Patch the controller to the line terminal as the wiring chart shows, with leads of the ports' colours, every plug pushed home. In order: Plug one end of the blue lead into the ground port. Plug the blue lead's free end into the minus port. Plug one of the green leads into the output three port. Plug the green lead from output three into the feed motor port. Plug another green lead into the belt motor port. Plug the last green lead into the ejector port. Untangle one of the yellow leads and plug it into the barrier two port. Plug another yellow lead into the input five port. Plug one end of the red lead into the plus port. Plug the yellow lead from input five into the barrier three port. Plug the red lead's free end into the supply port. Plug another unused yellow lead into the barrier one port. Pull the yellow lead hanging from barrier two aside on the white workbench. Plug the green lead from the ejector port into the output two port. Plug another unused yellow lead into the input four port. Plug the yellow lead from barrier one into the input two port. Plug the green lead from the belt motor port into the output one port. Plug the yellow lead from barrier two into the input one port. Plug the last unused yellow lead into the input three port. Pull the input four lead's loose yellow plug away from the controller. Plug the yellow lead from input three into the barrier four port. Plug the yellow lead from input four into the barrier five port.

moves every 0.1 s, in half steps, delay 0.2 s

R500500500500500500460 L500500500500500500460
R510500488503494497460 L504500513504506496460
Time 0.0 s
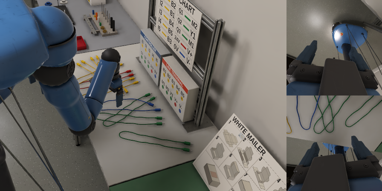C540 R480753539500600500571500429094e458718466 L393753557500600500571500429094e362719487

R530500467509486492460 L513500535509514489460
R549500444516480488500 L521502559514522482500
R567502425519478485500 L529502585518530478500
R575502416519476485460 L534502596518532475460
R573502414518476487460 L537502599517532474462
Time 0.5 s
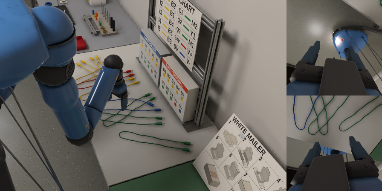C540 R488753530506599509579501438076e457720457 L396754567511599507561499420072e365720489

R572502415516478488472 L536502602515532472500
R572502415516480488500 L535502601514532471500
R572500415517480489500 L529500582513530472500
R573500414519480491500 L522498553510524478500
R575502413517480492500 L511498527506516486500
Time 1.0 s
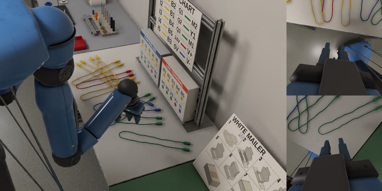C540 R508754506513595529590501457027e450723436 L406754594539591513533499406026e373723509

R573502414517482492500 L504498507503506494500
R572502413516484494500
R573502411512486495500
R563500424507490496500
R548500443 L501500501
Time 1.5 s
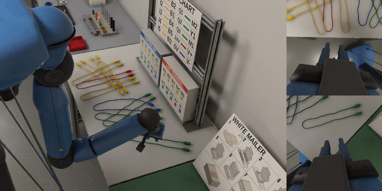C540 R528754482512588546596501474026e446723434 L408754599549587512523500403026e373723515

R530500465
R512500486
hold
hold
B500501499
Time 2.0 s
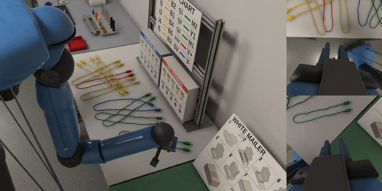C540 R537754471512587549597500477026e453723436 L409754600548587512524500403026e373723515

B503506496
B508514490
B512523484
B517532478
B521541472
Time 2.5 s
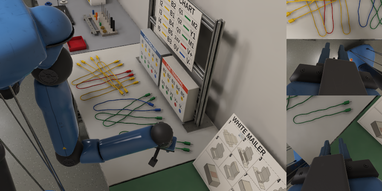C540 R536754472513586549597500474026e452723438 L411753603549587511521501402026e373723519

B525547467
B528551463
B530554460
B531556459
B532557459
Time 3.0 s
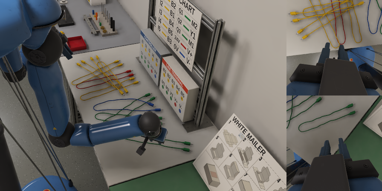C540 R529754483519587546593500463026e442723457 L420754628550587505509500400026e373723547

B531556460
B529554461
B527549464
B524544468
L500498496500500500500 B519537474
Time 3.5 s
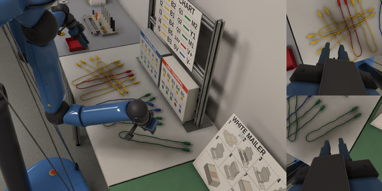C540 R523754497526587543586500449026e433723485 L438754658550587497494500400026e379723584

B515529479
B511520485
B506512492
hold
hold
